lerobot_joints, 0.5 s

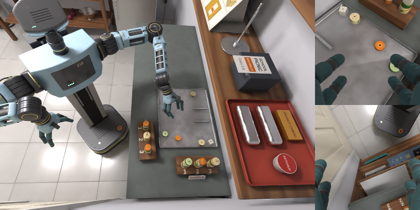R joints 143 70 -116 138 -61 93 132, 302 -219 273, 0 0 -100, -39 92 0, 112, tips 19 -66 131, 19 66 131, -19 66 131, -19 -66 131. L joints 107 74 -116 113 -120 49 -39, 567 324 166, 65 -2 -76, -3 -100 1, 63, tips 19 40 131, 19 -40 131, -19 -40 131, -19 40 131. Torso joints 736. Base. Camera 765 -105 1027, -31 38 -87, 68 73 8
{"right_j1.pos": 143.1, "right_j2.pos": 69.8, "right_j3.pos": -116.5, "right_j4.pos": 138.4, "right_j5.pos": -60.7, "right_j6.pos": 93.5, "right_j7.pos": 132.5, "right_grip.pos": 100, "right_thumb_x.pos": 18.6, "right_thumb_y.pos": -65.9, "right_thumb_z.pos": 131.1, "right_index_x.pos": 18.6, "right_index_y.pos": 65.7, "right_index_z.pos": 131.2, "right_middle_x.pos": -18.6, "right_middle_y.pos": 65.7, "right_middle_z.pos": 131.2, "right_ring_x.pos": -18.6, "right_ring_y.pos": -65.7, "right_ring_z.pos": 131.2, "left_j1.pos": 106.7, "left_j2.pos": 73.9, "left_j3.pos": -115.9, "left_j4.pos": 113.3, "left_j5.pos": -120.2, "left_j6.pos": 49.0, "left_j7.pos": -39.3, "left_grip.pos": 57, "left_thumb_x.pos": 19.0, "left_thumb_y.pos": 39.6, "left_thumb_z.pos": 131.4, "left_index_x.pos": 18.6, "left_index_y.pos": -39.9, "left_index_z.pos": 130.8, "left_middle_x.pos": -18.6, "left_middle_y.pos": -40.0, "left_middle_z.pos": 131.2, "left_ring_x.pos": -18.6, "left_ring_y.pos": 39.9, "left_ring_z.pos": 130.9, "t1.pos": 736.4, "forward.pos": 0.0, "left.pos": 0.0, "turn_left.pos": 0.0}

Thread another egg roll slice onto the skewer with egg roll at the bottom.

{"right_j1.pos": 143.1, "right_j2.pos": 69.7, "right_j3.pos": -116.5, "right_j4.pos": 138.4, "right_j5.pos": -60.8, "right_j6.pos": 93.5, "right_j7.pos": 132.5, "right_grip.pos": 100, "right_thumb_x.pos": 18.6, "right_thumb_y.pos": -65.8, "right_thumb_z.pos": 131.2, "right_index_x.pos": 18.6, "right_index_y.pos": 65.7, "right_index_z.pos": 131.2, "right_middle_x.pos": -18.6, "right_middle_y.pos": 65.7, "right_middle_z.pos": 131.2, "right_ring_x.pos": -18.6, "right_ring_y.pos": -65.7, "right_ring_z.pos": 131.2, "left_j1.pos": 100.2, "left_j2.pos": 81.9, "left_j3.pos": -116.3, "left_j4.pos": 106.3, "left_j5.pos": -129.3, "left_j6.pos": 48.3, "left_j7.pos": -28.6, "left_grip.pos": 57, "left_thumb_x.pos": 18.9, "left_thumb_y.pos": 39.9, "left_thumb_z.pos": 131.4, "left_index_x.pos": 18.6, "left_index_y.pos": -40.2, "left_index_z.pos": 130.8, "left_middle_x.pos": -18.6, "left_middle_y.pos": -40.4, "left_middle_z.pos": 131.1, "left_ring_x.pos": -18.6, "left_ring_y.pos": 39.8, "left_ring_z.pos": 131.1, "t1.pos": 736.4, "forward.pos": -0.2, "left.pos": 0.0, "turn_left.pos": 0.0}
